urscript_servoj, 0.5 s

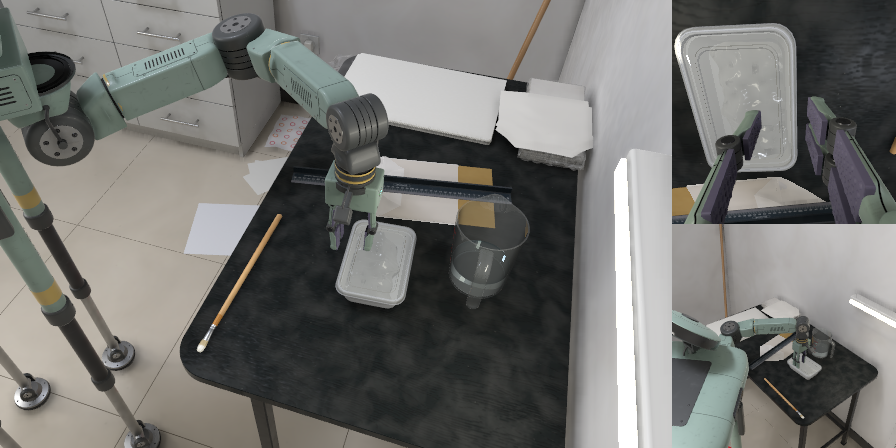R joints -2 101 82 90 79 97 44, 622 -378 92, 0 0 -100, -73 69 0, 42. Torso joints 533. Camera 296 -942 828, 31 60 -73, 89 -46 1
servoj([-0.0377, 1.7616, 1.4388, 1.5624, 1.3807, 1.6990, 0.7759])
rq_move(165)
set_torso([0.533])

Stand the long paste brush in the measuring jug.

servoj([-0.2671, 1.7473, 1.3496, 2.0541, 1.3052, 1.6797, 0.5449])
